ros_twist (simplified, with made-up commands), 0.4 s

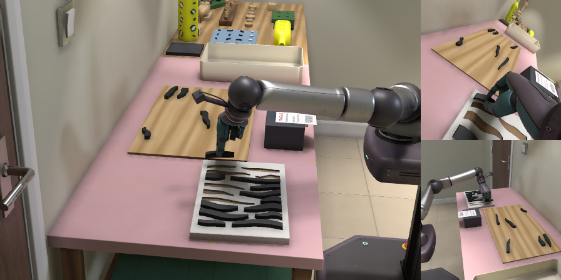R 569 319 59, 17 2 -99, 13 -99 0, 4, tips 15 33 124, 16 59 126, 7 45 63, -10 43 56, -22 41 51. Base. Camera 428 1778 774, 10 -90 -42, -99 -12 2

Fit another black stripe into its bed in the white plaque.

twist: {linear: {x: -0.006, y: 0.006, z: -0.007}, angular: {x: -0.01, y: -0.01, z: -0.01}}
gripper: {position: 0.000}
thumb: {thumb_x: 0.000, thumb_y: 0.000, thumb_z: 0.000}
index: {index_x: 0.000, index_y: 0.000, index_z: 0.000}
middle: {middle_x: 0.000, middle_y: 0.000, middle_z: 0.000}
ring: {ring_x: 0.000, ring_y: 0.000, ring_z: 0.000}
little: {little_x: 0.000, little_y: 0.000, little_z: 0.000}
cmd_vel: {linear: {x: 0.000, y: 0.000}, angular: {z: 0.000}}
